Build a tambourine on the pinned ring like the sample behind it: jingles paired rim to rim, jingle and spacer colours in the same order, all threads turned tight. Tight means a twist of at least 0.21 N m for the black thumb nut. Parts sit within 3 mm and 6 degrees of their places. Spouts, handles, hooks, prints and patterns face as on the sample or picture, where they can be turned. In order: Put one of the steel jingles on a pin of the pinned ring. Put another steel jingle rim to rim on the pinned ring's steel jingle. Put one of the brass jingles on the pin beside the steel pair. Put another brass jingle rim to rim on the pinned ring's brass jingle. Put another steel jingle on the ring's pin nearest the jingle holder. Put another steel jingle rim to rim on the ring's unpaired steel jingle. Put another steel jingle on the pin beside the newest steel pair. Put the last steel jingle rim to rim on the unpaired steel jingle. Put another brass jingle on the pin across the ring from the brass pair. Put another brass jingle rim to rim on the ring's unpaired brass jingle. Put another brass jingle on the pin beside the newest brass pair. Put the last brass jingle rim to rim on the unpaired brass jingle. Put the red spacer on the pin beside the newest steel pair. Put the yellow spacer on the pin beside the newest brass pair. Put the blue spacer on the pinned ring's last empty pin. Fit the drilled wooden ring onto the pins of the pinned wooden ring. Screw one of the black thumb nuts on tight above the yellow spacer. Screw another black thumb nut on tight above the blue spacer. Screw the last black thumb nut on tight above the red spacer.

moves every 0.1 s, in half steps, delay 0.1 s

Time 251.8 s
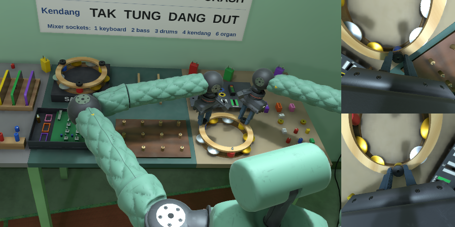C542 R608784555483598488438499579029e718715486 L565785550500600500418500443029e449736500

L500500498500550500500
L500500498500550500500
L500500498500550500500
L500500498500552500500e503500503
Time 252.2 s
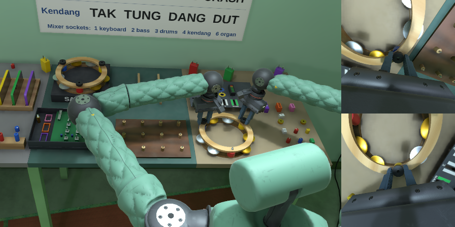C542 R608784555483598488438499579029e718715486 L565785550500600500403500476029e449736500

L500500498500552500500
L500500498500550500500
L500500498500540500500
L500500498500484500500
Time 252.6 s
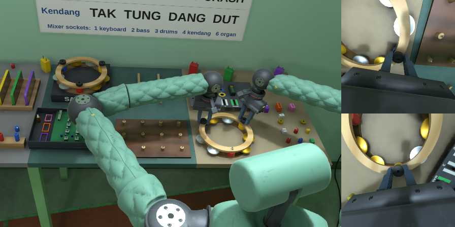C542 R608784555483598488438499579029e718715486 L565785550500600500400500510029e449736500

hold
L500500498500484500500
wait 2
L500500498500504500500
L500500498500510500500
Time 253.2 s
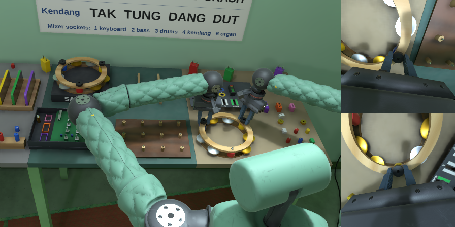C542 R608784555483598487438499579029e718715486 L565785550500600500400500501029e449736500

L500500498500510500500
hold
hold
L501500496500504500513
